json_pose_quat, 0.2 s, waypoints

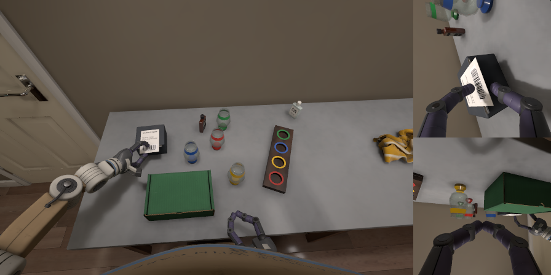R 221 -103 993, 86 25 -44, -28 96 0, 0, tips 0 -7 146, 0 7 146. L 506 209 938, 71 -44 -55, -47 28 -84, 24, tips 0 21 146, 0 -19 146. Base. Head -4 54. Camera 85 -4 1586, 58 -4 -81, -7 -100 0
{"right": {"position": [0.221, -0.103, 0.993], "rotation": [0.522, -0.121, 0.841, 0.075], "gripper": 0.000, "thumb": [0.000, -0.007, 0.146], "index": [0.000, 0.007, 0.146]}, "left": {"position": [0.506, 0.209, 0.938], "rotation": [0.232, -0.431, 0.766, -0.416], "gripper": 0.024, "thumb": [0.000, 0.021, 0.146], "index": [0.000, -0.019, 0.146]}, "base": [0.000, 0.000, 0.000], "head": [-0.068, 0.944]}

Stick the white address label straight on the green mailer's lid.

{"right": {"thumb": [0.000, -0.004, 0.144], "index": [0.000, 0.003, 0.145]}, "left": {"gripper": 0.015, "thumb": [0.000, 0.016, 0.146], "index": [0.000, -0.014, 0.146]}}
